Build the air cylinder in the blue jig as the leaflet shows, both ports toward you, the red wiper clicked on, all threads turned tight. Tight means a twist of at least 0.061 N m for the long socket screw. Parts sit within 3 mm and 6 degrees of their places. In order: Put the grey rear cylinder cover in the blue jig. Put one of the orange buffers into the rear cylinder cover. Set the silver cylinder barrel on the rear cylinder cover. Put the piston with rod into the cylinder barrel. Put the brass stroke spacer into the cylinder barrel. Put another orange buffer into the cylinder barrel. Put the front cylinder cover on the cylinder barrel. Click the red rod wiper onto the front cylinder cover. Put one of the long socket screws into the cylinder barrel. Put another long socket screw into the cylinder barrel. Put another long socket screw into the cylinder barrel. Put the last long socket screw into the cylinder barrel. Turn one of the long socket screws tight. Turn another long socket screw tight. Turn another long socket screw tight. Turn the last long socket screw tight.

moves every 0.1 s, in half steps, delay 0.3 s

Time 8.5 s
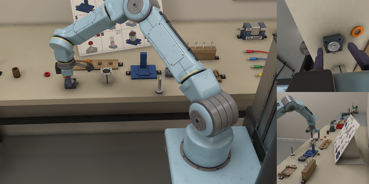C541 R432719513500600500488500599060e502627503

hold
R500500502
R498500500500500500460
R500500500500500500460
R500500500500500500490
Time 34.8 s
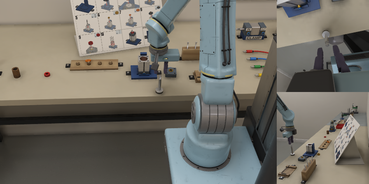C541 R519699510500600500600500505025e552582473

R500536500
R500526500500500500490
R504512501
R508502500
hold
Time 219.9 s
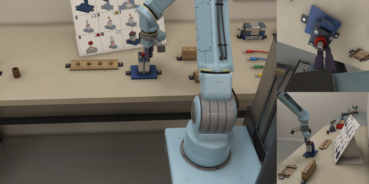C541 R511700536500600500582500558007e551593492

R505500497500396500500e536508516
R506500499500388500500
R507500503500390500500
R507500503500388500487
R504500501500446500500
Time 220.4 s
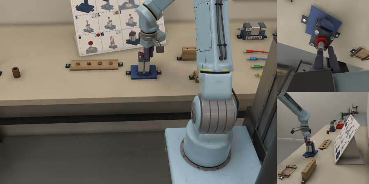C541 R511700536500600500562500578013e552593492

R500500500500536500500e495498497
R496500499500594500500
R496500499500612500500
R494500499500614500500
R494500501500616500500e466492485
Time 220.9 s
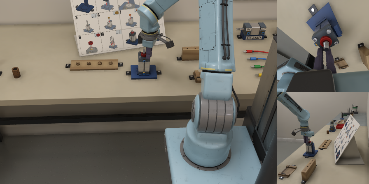C541 R511700536500600499543501590007e556594494

R494500501500570500510
R498500498500478500506
R502500498500410500500
R508500498500388500500
R508500498500386498500e539512518
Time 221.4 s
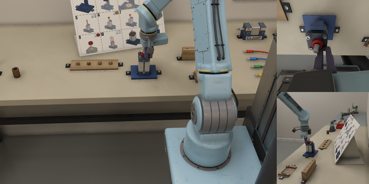C541 R510700536500600500592500539013e548592490

R506500501500386498500
R505500505500416500487
R500500502500500502500
R496500499500578500500
R493500497500608500500
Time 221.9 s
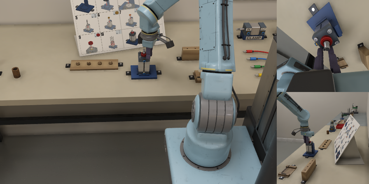C541 R511700536500600500524500597011e556594494

R494500499500614500500e468490485
R494500501500614500500
R494500501500598500510
R496500499500518500506
R502500498500432500500
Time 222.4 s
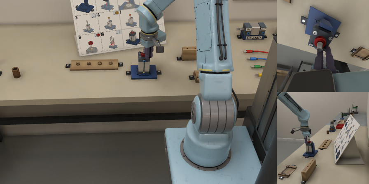C541 R511700536500600500584500554007e550593491

R508500498500394500500e539510518
R506500499500388500500e543512519
R506500501500388500500
R507500503500394500487
R503500503500464500500
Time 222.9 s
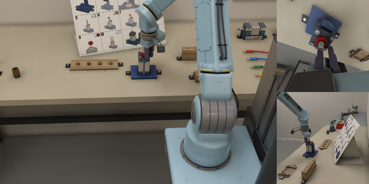C541 R511700536500600500567500574013e551593491

R498500500500552500500
R496500499500600500500e471490488
R494500499500610500500
R494500499500614500500
R494500501500612500500
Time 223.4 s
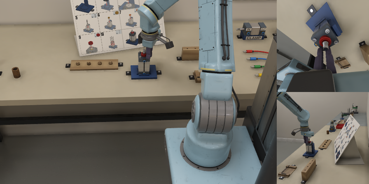C541 R511700536500600500555500583007e553593493

R494500501500586500500e477498491
R496500501500540500500
hold
hold
R500500498498450500510
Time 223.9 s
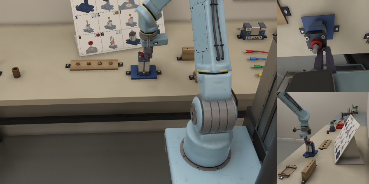C541 R510700536500600500599500517007e546592489

R501500496498402500506
R505502497500384500500
R508502498500386500500
R509500502500386500500e541512519
R507500505500392500487e541514519
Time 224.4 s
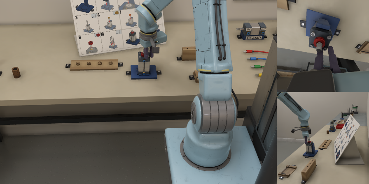C541 R510700536500600500581500558013e549592491

R503500503500464500500
R498500500500552500500
R493500497500602502500
R494500499500612502500
R494500499500614500500e466490485
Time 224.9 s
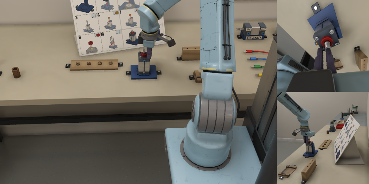C541 R512700536500600499528500596007e557595494

R494500501500614500510
R496500501500554500506
R500500498500462500500
R506500499500402500500e534508515
R506500499500386498500
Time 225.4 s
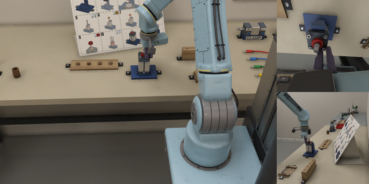C541 R510700536500600500596500529013e547592490

R506500501500388498500
R507500503500388500500e539514520
R507500503500430500487
R500500500500518500500
R493500497500586500500
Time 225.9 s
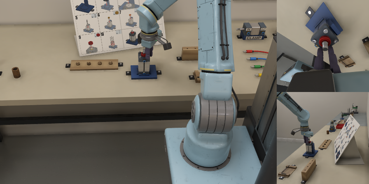C541 R511700536500600500538500592013e554594493

R494500499500610500500
R494500499500614502500e468492485
R494500501500616500500
R494500501500588500510
R498500498500500500505
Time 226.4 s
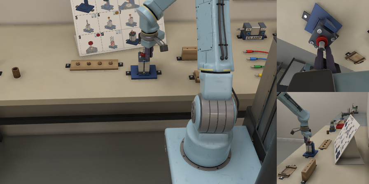C541 R511700536500600500573500568007e552593492

R502500498500420500500
R506500499500390500500e539510518
R506500499500388500500
R507500503500388500500
R507500503500404500488
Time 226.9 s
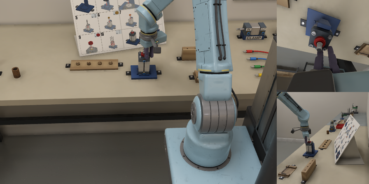C541 R510700536500600500578500562012e549592491

R503500503500480500500e510504506
R498500500500566500500
R494500499500606500500
R494500499500614500500
R494500499500612500500e468492485
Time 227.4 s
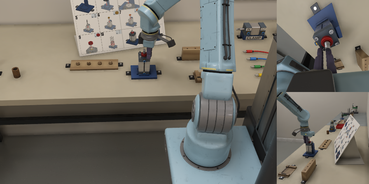C541 R512700536500600500531500595007e557595494

R494500501500610500510
R496500499500538500506
R500500498500444500500
R503500497498396500500
R505500497500388500500e541512519
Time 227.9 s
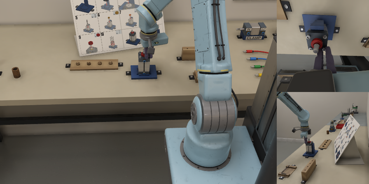C541 R510700536500600500596500527007e547592490

R506500501500388500500
R509500504500388500487
R503500503500446500500
R498500500500536500500
R496500499500594500500
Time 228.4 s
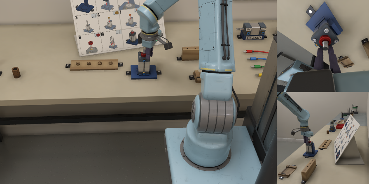C541 R512700536500600499524501597008e557595494

R494500499500612500500e468490485
R494500499500614500500
R494500501500616500500
R494500501500572500510
R498500498500480500505
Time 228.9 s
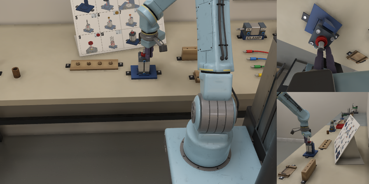C541 R511700536500600500582500557007e550593491

R503500497500410500500e532506513
R508500498500390500500
R508500500500388500500
R507500503500388500500e537514518
R505500503500414500488
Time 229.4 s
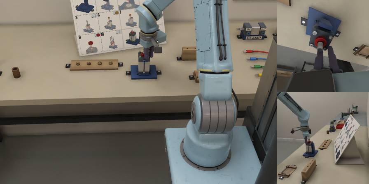C541 R510700536500600500575500566012e550592491

R500500502500502500500
R496500499500578500500
R494500499500606500500e470488484
R494500499500612500500
R494500501500614500500
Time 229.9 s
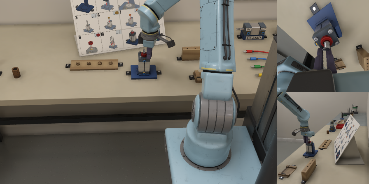C541 R511700536500600499545501589007e555594493

R494500501500602500510
R498500498500520500505e498500498
R502500498500430500500
R506500499500392500500
R506500499500388498500
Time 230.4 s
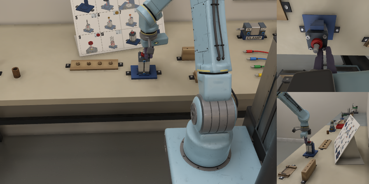C541 R510700536500600500596500527010e547592490

R506500501500388500500e537512518
R507500505500394500488
R503500503500466500500
R496500499500554500500e486494493
R494500499500600500500
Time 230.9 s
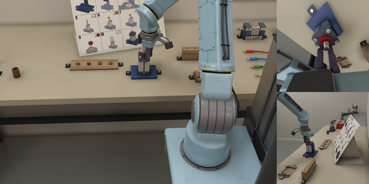C541 R511700536500600499530501595010e555594493

R494500499500612500500
R494500499500612500500
R494500501500616500500e468492485
R494500501500584500500
R496500501500538500500
